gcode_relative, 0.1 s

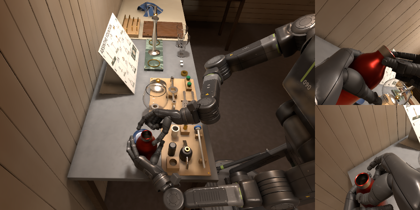R 581 14 186, 65 51 -57, 64 -77 5, 44, tips 15 7 124, 15 87 125, 6 44 74, -10 41 65, -22 40 58. L 581 1 120, -9 -100 0, -99 9 -12, 96, tips 15 13 123, 21 -105 124, 4 -106 125, -13 -107 122, -28 -104 102. Base. Camera 590 401 762, -7 -67 -74, -100 5 4

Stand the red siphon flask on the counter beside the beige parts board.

T1 G91 G1 X-1.0 Y-0.4 Z5.8 A0.0 B0.0 C0.0 S42.9
T1 M100 (little) 1.0 0.0 -0.2
